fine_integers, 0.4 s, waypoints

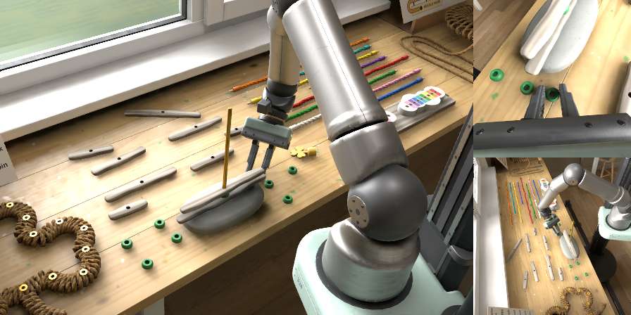R 104 -392 777, 41 55 -73, 80 -60 -1, 22. Base. Camera 449 481 1617, -24 -72 -65, -96 26 7
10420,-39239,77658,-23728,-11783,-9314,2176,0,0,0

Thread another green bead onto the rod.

9736,-40346,82039,-23933,-11529,-9503,0,-18,-13,0
